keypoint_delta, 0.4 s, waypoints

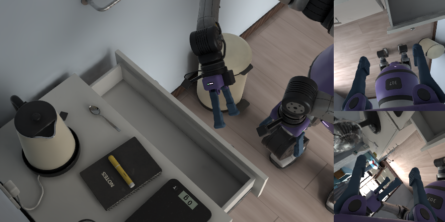R 149 1104 618, 27 62 -74, 43 61 67, 100. L 292 1124 567, 0 100 0, -70 0 71, 100. Camera 2169, -1 87 50, 100 1 0

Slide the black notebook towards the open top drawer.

R468553461414458501533381399 L500500500500500500500500500
